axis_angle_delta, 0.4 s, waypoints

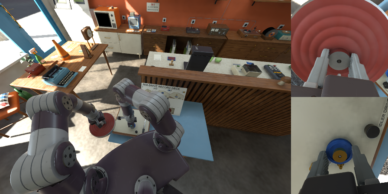R 327 -85 94, -1 0 -100, -93 36 1, 44. L 419 125 192, 0 0 -100, 0 -100 0, 38. Base. Camera 7 -36 930, 51 -29 -81, -49 -87 0

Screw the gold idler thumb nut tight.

right position: 0.0 0.0 1.2; rotation: -0.05 0.15 -0.99 0.4
left position: 0.0 0.0 0.2; rotation: -0.13 -0.97 -0.19 0.1; gripper: 2.7
base: 0.0 0.0 0.0
